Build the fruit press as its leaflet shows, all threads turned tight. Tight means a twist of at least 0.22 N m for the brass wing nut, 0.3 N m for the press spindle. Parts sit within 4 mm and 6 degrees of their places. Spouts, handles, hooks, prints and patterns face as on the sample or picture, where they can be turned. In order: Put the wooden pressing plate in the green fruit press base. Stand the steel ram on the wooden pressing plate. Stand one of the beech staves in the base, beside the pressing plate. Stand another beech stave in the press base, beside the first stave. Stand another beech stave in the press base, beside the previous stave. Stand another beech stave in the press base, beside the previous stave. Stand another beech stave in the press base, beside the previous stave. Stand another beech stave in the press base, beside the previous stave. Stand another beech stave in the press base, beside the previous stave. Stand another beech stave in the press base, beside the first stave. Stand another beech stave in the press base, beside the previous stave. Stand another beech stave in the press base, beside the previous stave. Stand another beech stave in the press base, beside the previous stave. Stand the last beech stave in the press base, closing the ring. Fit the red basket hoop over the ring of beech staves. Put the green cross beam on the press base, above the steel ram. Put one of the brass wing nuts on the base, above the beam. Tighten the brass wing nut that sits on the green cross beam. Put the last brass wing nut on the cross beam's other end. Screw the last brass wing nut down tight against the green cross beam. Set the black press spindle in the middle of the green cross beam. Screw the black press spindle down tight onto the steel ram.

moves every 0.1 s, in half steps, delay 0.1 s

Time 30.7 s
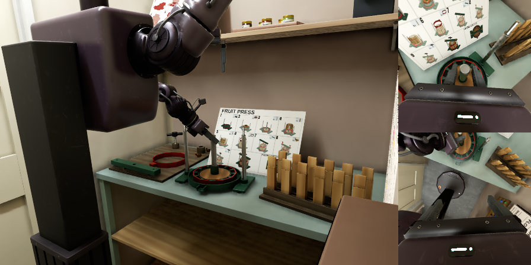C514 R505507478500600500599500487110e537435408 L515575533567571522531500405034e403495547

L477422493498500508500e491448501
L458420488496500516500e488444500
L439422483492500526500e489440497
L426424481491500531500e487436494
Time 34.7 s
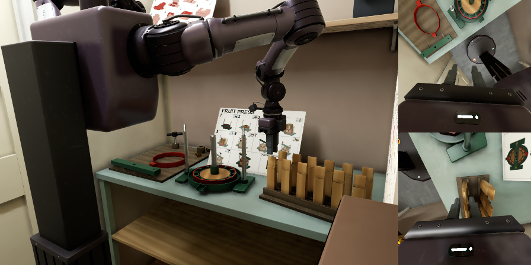C514 R563581489500600500570500571022e561479422 L447507516500600500532500405034e369435517

hold
hold
hold
R496524500e502524511
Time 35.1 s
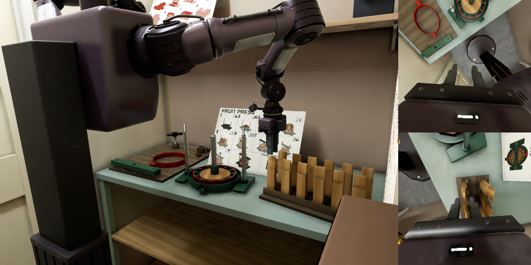C514 R563581490500600500570500571022e561478422 L447507516500600500532500405034e370435517

R497552502e503540517
R498558501
R499544503
R497524499
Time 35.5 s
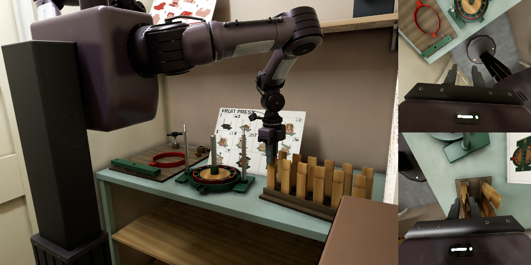C514 R563592490500600500570500571022e561485425 L447507516500600500532500405034e370435517

hold
R496498498
R499498498500500500478
R499498498
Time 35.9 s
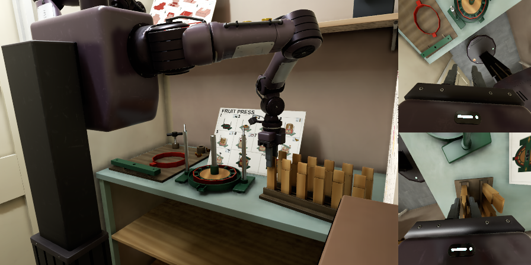C514 R563593490500600500570500571022e561486425 L447507516500600500532500405034e369435517

hold
hold
hold
hold
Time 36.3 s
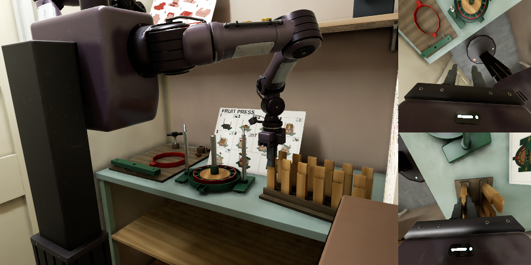C514 R563593490500600500570500571008e561486425 L447507516500600500532500405034e370435517

hold
hold
R497468499
R498436501
R495422508
